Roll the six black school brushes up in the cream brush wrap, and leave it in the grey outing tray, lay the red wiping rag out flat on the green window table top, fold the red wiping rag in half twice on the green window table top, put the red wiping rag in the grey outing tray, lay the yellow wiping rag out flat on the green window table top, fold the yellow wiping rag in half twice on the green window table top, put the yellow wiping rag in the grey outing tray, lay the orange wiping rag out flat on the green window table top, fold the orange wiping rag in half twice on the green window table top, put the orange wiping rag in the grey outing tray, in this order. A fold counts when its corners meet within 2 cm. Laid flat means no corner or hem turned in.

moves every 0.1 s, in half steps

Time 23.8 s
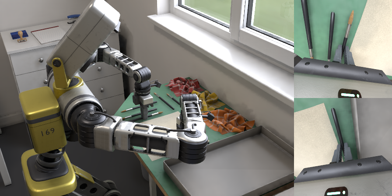C530 R528717523500600500543500410010e524655451 L484718584500600500543500410010e433656635

R497474503500516500500 L500492500
R494470504500524500500 L500492500
R491470508500530500500 L500492500500496500500
R488470511500534500500 L499490502500484500500
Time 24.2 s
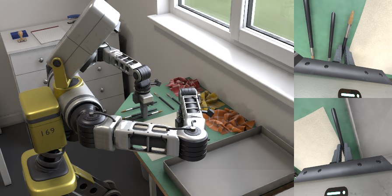C530 R527711524500600500528500404010e524652452 L484716584500600500544500410010e433655635

R485468514500536500500 L499490502500472500500
R479470518500536500500 L499488502500466500500e500490500
R474474521500534500500 L500488500500464500500e499486502
R471476524500534500500e505484523 L499488502500464500500e500492500
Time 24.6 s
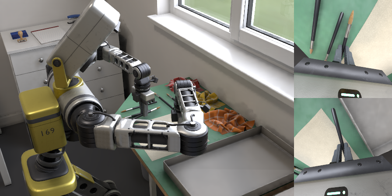C530 R523704527500600500502500400010e525650455 L484714584500600500563500423010e433653635

R468480527500534500500e504480531 L497488501500466500500
R465484528500536500500e504486531 L497486503500466500500
R462490529499536502500 L499488504500464500500
R462496529499534502500 L499488504500464500500
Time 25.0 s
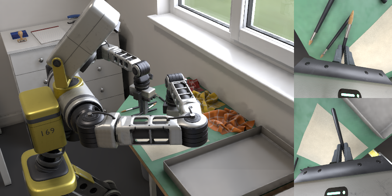C530 R516701533500600500476500403010e526647462 L483711585500600500581500442010e432652635

R462500531500534500500 L498488506500464500500
R462504531500536500500 L496488507500464500500
R462508529500536500500 L496488507500466500500
R465514528500534500500 L497490508500466500500
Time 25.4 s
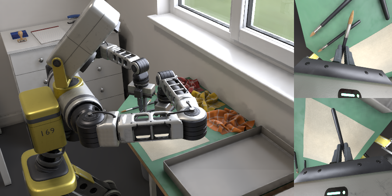C530 R507701540500600500452500412010e526648470 L483709586500600500594500465010e431652636

R465518528500534500500 L497492508500464500500
R468522525500536500500 L495492509500464500500
R473524524502536501500 L495494509500464500500
R476526519502534501500 L495496509500466500500
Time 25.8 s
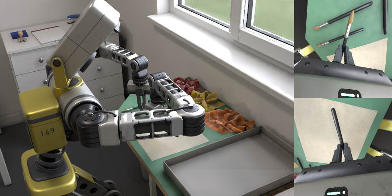C530 R501706545500600500431500428010e526650477 L482707588500600500600500491010e429651637

R480528516500534500500e498506525 L495498509500466500500
R485530514500536500500e497508522 L495498509500464500500e489494502
R488528511500534500500 L495498509500464500500e493490502
R491528508500528500500 L497498508500466500500
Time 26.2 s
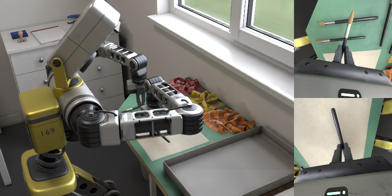C530 R497712548500600500415500448010e525652482 L481706590500600500599500517010e427650638

R494528504500520500500 L496500507500466500500
R495524502500510500500 L498498506500464500500
R497520501 L499500504500466500500
L499500504500480500500
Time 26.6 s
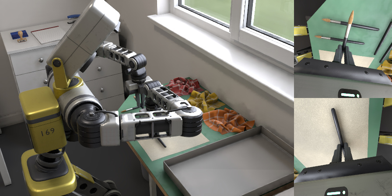C530 R496717549500600500410500456010e524655483 L480706591500600500591500542010e425651638

R500504500
hold
L500500500500500500500
R500500500500500500506
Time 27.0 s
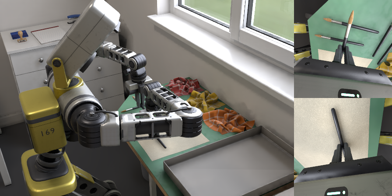C530 R496718549500600500410500456010e524656483 L480706591500600500590500544010e425651638

hold
hold
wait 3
R500496500
R503482497
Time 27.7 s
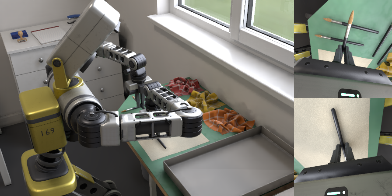C530 R496718549500600500410500456016e524656483 L480706591500600500590500544010e425651638

R504466493
R508456482
R514454467
R521458450
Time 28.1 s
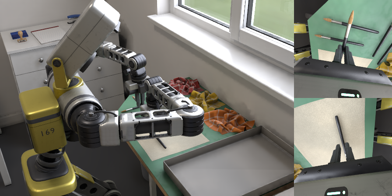C530 R498709545500600500410500456016e525651478 L480706591500600500590500544010e425651638

R526468437500500500507
R530476430
R531484426500500500506
R532492424e490490412
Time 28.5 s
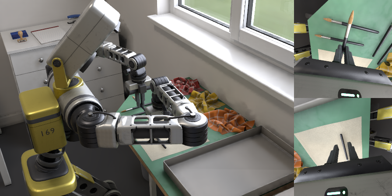C530 R504704531500600501410500456029e526649461 L480706591500600500590500544010e425651638

R531496426498500499505
R529500434
R524502441499500502506
R522504448
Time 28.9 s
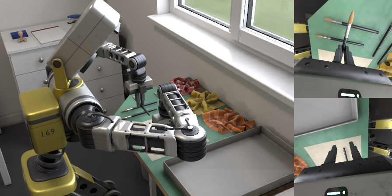C530 R510703516500600500410500456040e522649445 L480706591500600500590500544010e425651638

R516502459
R510502478498500499500
hold
hold
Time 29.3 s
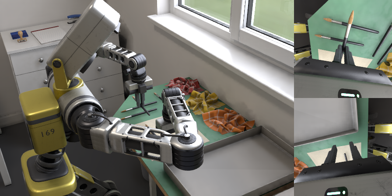C530 R513704511500600500410500456040e520649439 L480706591500600500590500544010e425651638

R500500500
L501500496
L508500484
L517498468
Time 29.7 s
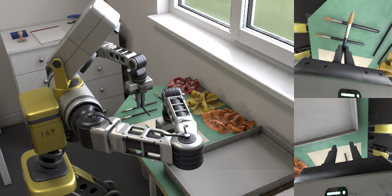C530 R513704511500600500410500456040e520649439 L481706590500600500590500544010e427651638

L524498453
L528498444e558492473
L533500435
L537502430
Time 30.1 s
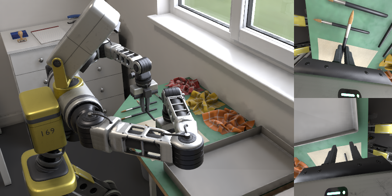C530 R513704511500600500410500456040e520649439 L487706578500600500590500544010e439650632

L538506426
L538508424
L537514424500500500500
L535520429
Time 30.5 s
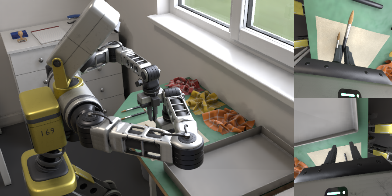C530 R513704511500600500410500456040e520649439 L495708562500600500590500544010e453652621

L531528441
L525536451
L515540467
L508538482e509514486
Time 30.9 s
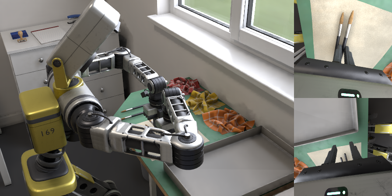C530 R513704511500600500410500456040e520649439 L500715552500600500590500544010e461656612

L504522493
hold
hold
L499500502500500500504
